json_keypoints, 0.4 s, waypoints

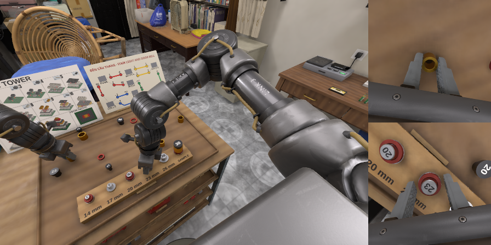R 453 -49 54, 10 18 -98, 87 -50 0, 45. L 662 235 33, 18 -11 -98, -50 -86 0, 23. Base. Camera 122 -38 592, 63 -33 -71, -46 -89 0
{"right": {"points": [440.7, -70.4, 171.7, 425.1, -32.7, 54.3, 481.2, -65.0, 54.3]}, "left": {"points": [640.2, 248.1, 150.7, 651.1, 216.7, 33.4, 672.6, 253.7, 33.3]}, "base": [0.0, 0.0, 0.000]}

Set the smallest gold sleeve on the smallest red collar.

{"right": {"points": [449.0, -72.1, 208.5, 436.4, -31.8, 91.6, 490.8, -67.0, 91.5]}, "left": {"points": [626.8, 245.4, 173.7, 642.5, 223.4, 56.4, 653.2, 240.3, 56.4]}, "base": [-0.1, 0.0, 0.000]}
